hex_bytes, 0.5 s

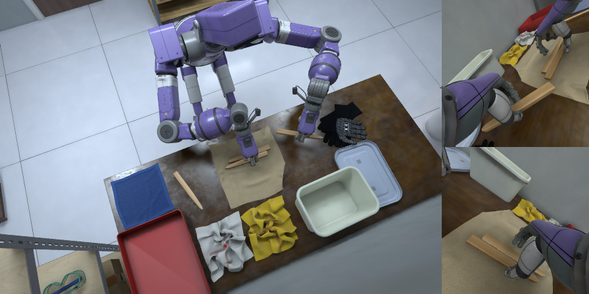R 119 1161 403, 1 100 -1, 36 -1 -93, 54, tips 15 12 124, 24 81 125, 6 81 125, -10 40 66. L 333 1132 489, 0 100 -2, 19 2 98, 17, tips 15 -32 124, 24 -64 125, 6 -64 125, -10 -43 56. Base. Camera 1200, 0 94 35, 100 0 0

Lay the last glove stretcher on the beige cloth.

70A81A7457FD8064D374D7FF8118008008008007FF7F28008008008008577CF7F78007FF702F848008008007FD80E7FA800800800800800800800800800
